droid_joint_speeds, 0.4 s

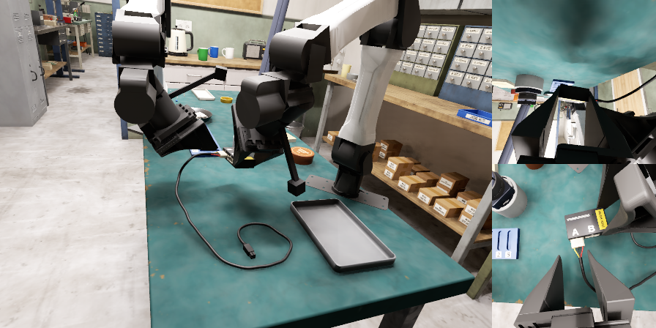R joints 39 32 77 81 58 71, 265 25 117, -45 33 -83, 58 81 1, 42. L joints 24 -1 117 69 44 -106, 255 110 93, -35 -63 -70, 81 -58 12, 44. Camera 759 334 346, -83 -37 -42, -45 89 11

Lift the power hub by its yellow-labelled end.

[0.02, 0.00, 0.00, -0.02, 0.00, 0.02, 0.44, 0.00, 0.01, 0.00, 0.00, 0.00, 0.00, 0.55]
